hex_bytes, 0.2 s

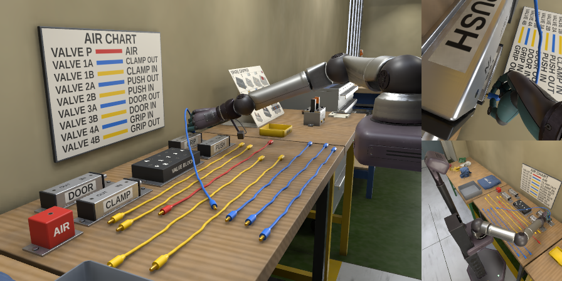R -79 308 1420, -54 45 71, -79 0 -61, 1, tips 13 35 106, 18 57 110, 7 45 62, -10 43 56, -22 42 50. Base. Camera 366, 0 24 97, 100 2 0

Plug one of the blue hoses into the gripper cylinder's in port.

81C7FC80A800800800FFF80580D7F48007F47F3800800800800800800800800800800800800
